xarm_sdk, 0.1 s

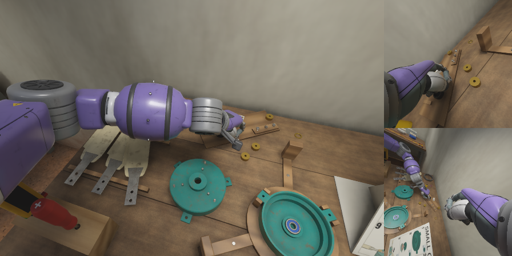R 460 -330 453, 1 1 -100, 61 79 1, 0, tips 33 78 94, 28 106 124, 6 40 64, -10 38 58. L 543 18 25, 7 -3 -100, -93 37 -8, 0, tips 33 -78 94, 28 -110 122, 6 -40 64, -10 -38 59. Base. Head 17 49. Camera 168 23 488, 63 19 -75, 29 -96 0
right.set_servo_cartesian([460.4, -330.3, 453.4, 179.5, 0.0, 142.4])
right.set_gripper_position(0)
right.move_thumb(32.8, 77.9, 94.4)
right.move_index(28.4, 106.3, 124.0)
right.move_middle(5.5, 40.1, 64.1)
right.move_ring(-9.9, 37.5, 58.4)
left.set_servo_cartesian([542.8, 17.9, 25.5, -175.7, 0.1, -111.8])
left.set_gripper_position(0)
left.move_thumb(32.8, -78.4, 94.2)
left.move_index(28.4, -109.9, 121.7)
left.move_middle(5.8, -40.3, 63.7)
left.move_ring(-10.2, -37.7, 58.9)
base.move(0.0, 0.0, 0.0)
head.move(17.1, 48.7)

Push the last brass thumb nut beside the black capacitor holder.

right.set_servo_cartesian([460.3, -330.2, 453.6, 179.5, 0.0, 142.4])
right.move_thumb(32.8, 78.1, 95.0)
right.move_index(29.0, 109.6, 121.4)
right.move_middle(5.5, 40.1, 64.0)
right.move_ring(-9.9, 37.5, 58.3)
left.set_servo_cartesian([542.9, 18.4, 42.2, -175.7, 0.1, -111.9])
left.move_index(28.3, -110.1, 121.1)
left.move_middle(5.7, -40.4, 63.6)
left.move_ring(-10.2, -37.7, 58.8)
base.move(0.0, 0.2, 0.0)
